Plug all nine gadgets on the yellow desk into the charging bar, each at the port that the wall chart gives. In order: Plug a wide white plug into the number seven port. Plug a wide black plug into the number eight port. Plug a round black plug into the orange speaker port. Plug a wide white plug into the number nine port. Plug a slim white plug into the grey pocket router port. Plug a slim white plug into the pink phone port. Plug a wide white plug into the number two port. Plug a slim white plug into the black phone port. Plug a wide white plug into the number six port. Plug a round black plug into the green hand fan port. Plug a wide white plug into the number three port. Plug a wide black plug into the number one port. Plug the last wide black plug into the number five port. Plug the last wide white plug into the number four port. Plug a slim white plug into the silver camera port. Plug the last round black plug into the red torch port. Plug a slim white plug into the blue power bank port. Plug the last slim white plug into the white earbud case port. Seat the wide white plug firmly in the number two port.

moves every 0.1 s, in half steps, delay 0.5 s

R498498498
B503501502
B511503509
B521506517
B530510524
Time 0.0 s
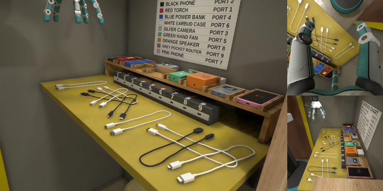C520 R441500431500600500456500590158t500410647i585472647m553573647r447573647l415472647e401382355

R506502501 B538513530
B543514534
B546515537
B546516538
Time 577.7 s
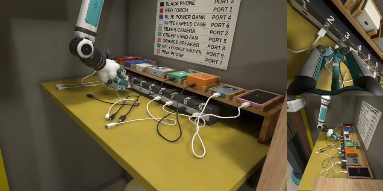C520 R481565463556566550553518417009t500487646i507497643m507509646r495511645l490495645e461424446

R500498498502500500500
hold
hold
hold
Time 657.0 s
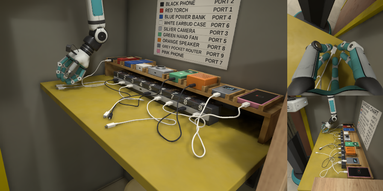C520 R414563467445576467471520594033t500475647i523493646m514519647r486520647l477493646e437417463

R493518495
R494516495
R498510498
R500508498500498500500t500502500i499500500m499499500r501498500l501500500
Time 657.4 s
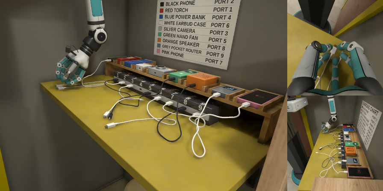C520 R413565467445577466470520593033t500475647i523493646m514519647r486520647l477493646e436419464

R506512501t500505500i495501500m497496500r503496500l504501500
R511516505t500508500i492503500m495493500r505493500l507502501
R510514503t500510500i490503500m494492500r501496501l507504501
R504510500t500505500i495502500m497496500r499497502l500503502
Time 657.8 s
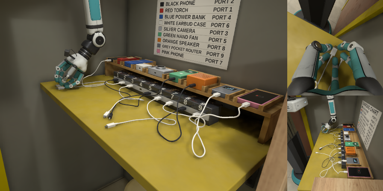C520 R412569467446577466469520593033t500475647i523493646m514519647r486520647l477493646e435422465

Rt500505500i495502500m497496500r498497502l500504502
R498506498t500503498i496501497m497496497r497497500l499503500
R500506496t500504498i495502497m495495497r498497499l500504500
R500506496t500507497i492502496m493493495r500494498l503505498
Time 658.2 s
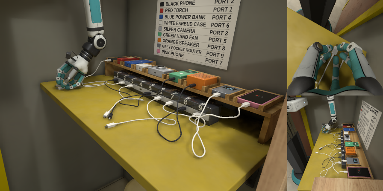C520 R413571468446576465468520593019t500481647i518494647m511515647r494514645l487492645e436425465

Rt500507497
Rr500495499
hold
hold
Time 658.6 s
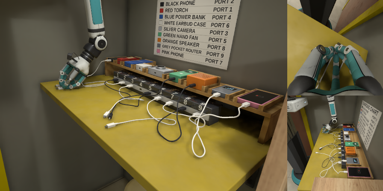C520 R414572468446576465468520593010t500485647i512496646m509511647r497510644l491494644e436426465

hold
hold
R498502496
R498496496
